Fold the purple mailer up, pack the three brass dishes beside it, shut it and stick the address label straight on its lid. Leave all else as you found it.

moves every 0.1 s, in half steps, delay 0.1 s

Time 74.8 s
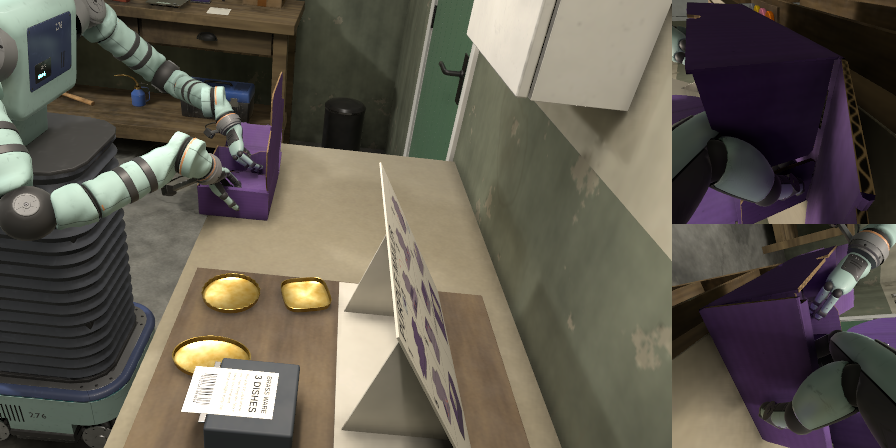C532 R463655511553585499504499600018t513528604i518561606m503558605e387627442 L469658565572569508495494600000t510469605i517459605m503458605e393629642

Rt500504500
Rt500502500
Rt501508497i500493499m501496499
Rt502520491i499485496m501492497
Rt504529484i499478493m501487495
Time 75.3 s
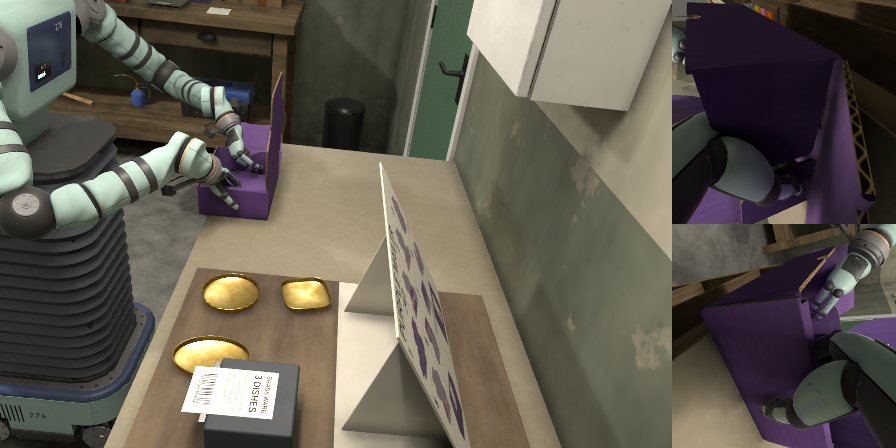C532 R463655511553585499505499600011t513533604i518557605m504556605e387627442 L469658565572569508495494600000t510469605i517459605m503458605e393629642

Rt504528484i499482493
Rt504527485m500490496
hold
R500496506500500498500i500487495
R500496506504496492500m500492497 L502506506
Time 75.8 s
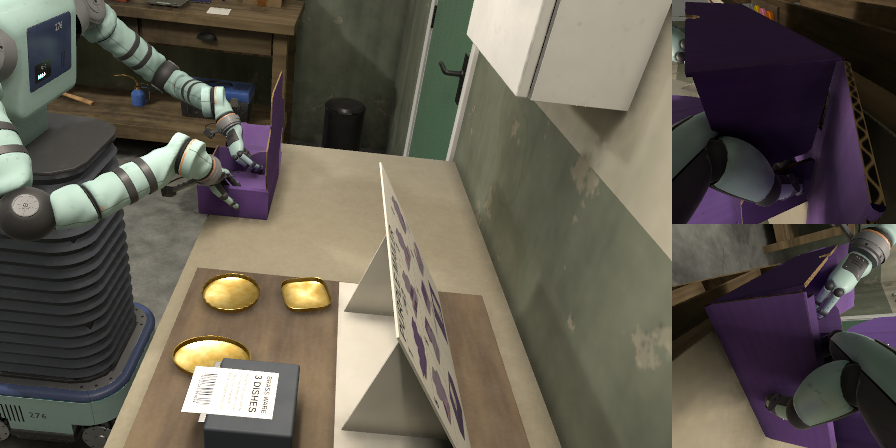C532 R463655510553585499505499600004t513536603i517552604m504553604e386627442 L469658565572569508495494600000t510469605i517459605m503459605e393629642

R502496506507490486500 L502498506
R500496506508492490500 L502498504
hold
hold
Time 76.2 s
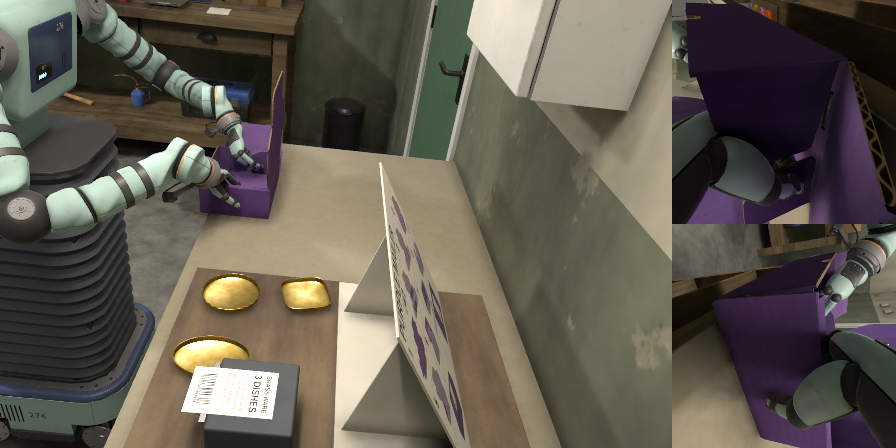C532 R464655511558581504500495600003t513537602i518552604m503553604e384628441 L469658566572569508495494600000t511469605i517459605m503458605e393629642

hold
hold
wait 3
R496498502 Lt502483493
hold
